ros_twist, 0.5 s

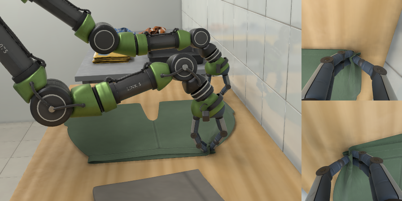R 658 -128 19, -1 0 -100, -99 14 1, 2, tips 0 -13 145, 12 7 147, -12 6 147. L 766 310 18, -2 0 -100, 100 -6 -2, 0, tips 0 9 143, 12 -5 145, -12 -7 147. Base. Camera 486 -1165 500, 2 95 -31, 100 -4 -5

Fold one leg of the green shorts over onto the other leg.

right_twist: {linear: {x: -0.003, y: 0.001, z: 0.016}, angular: {x: 0.00, y: 0.00, z: 0.00}}
right_gripper: {position: 0.000}
right_thumb: {thumb_x: 0.000, thumb_y: 0.005, thumb_z: -0.003}
right_index: {index_x: 0.000, index_y: -0.004, index_z: -0.002}
right_middle: {middle_x: 0.000, middle_y: -0.003, middle_z: -0.003}
left_twist: {linear: {x: -0.006, y: 0.000, z: 0.022}, angular: {x: 0.01, y: -0.02, z: 0.02}}
left_gripper: {position: 0.000}
left_thumb: {thumb_x: 0.000, thumb_y: 0.000, thumb_z: 0.000}
left_index: {index_x: 0.000, index_y: 0.000, index_z: 0.000}
left_middle: {middle_x: 0.000, middle_y: 0.000, middle_z: 0.000}
cmd_vel: {linear: {x: 0.000, y: 0.000}, angular: {z: 0.000}}
